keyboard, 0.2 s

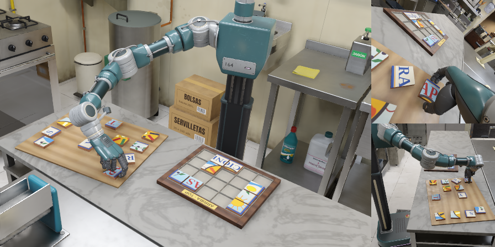R -197 871 1097, 0 100 1, 88 0 -48, 60, tips 15 9 124, 23 84 126, 7 84 125, -10 40 66, -21 39 59. Base. Camera 897, 3 52 85, 100 -6 0

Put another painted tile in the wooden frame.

> f2 e1 x4 index 0 2 0 middle 0 2 0
